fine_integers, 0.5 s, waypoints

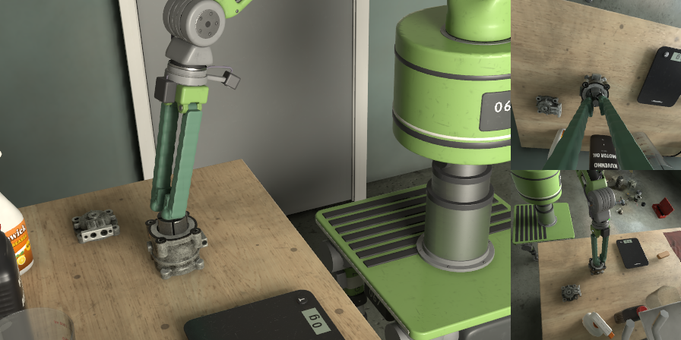R 325 -788 127, 9 -26 -96, 95 30 0, 14. Camera 1480 -1014 833, -83 28 -49, 35 94 -5
32513,-78828,12680,17149,23439,-2367,1436

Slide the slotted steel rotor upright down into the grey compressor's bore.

32538,-78860,10093,17147,23442,-2364,0
